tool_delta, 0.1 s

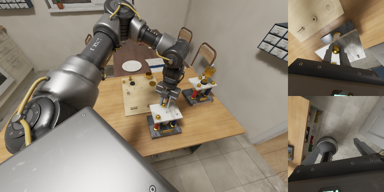R 578 373 53, 0 100 0, 76 0 -65, 110. L 110 478 373, -7 99 -10, 85 0 -53, 22. Base. Head 41 48. Camera 638, 0 74 67, 100 0 0

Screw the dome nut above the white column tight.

R500499500 L500499500493500440515 B500500500
